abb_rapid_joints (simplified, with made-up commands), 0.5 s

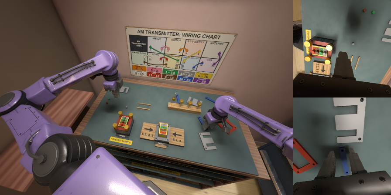R joints 96 9 59 64 -48 -79 25, 588 -53 49, 1 0 -100, -72 69 0, 34. L joints 114 99 76 123 -44 -125 2, 370 430 202, 0 0 -100, 91 41 0, 0. Torso joints 763. Base. Head 36 48. Camera 114 46 662, 54 39 -74, 58 -81 0
T_ROB_R: MoveAbsJ [96.2,9.4,59.4,63.8,-48.1,-78.6,24.8], v10, fine, tool0;
T_ROB_R: g_MoveTo 34.4;
T_ROB_L: MoveAbsJ [114.4,99.2,75.7,122.6,-44.2,-124.8,2.0], v10, fine, tool0;
T_ROB_L: g_MoveTo 0.0;
Set_torso [763.0];
Set_base [0.0,0.0,0.0];
Set_head [35.7,47.9];

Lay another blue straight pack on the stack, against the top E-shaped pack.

T_ROB_R: MoveAbsJ [93.9,8.1,58.3,61.6,-48.9,-76.9,23.7], v50, fine, tool0;
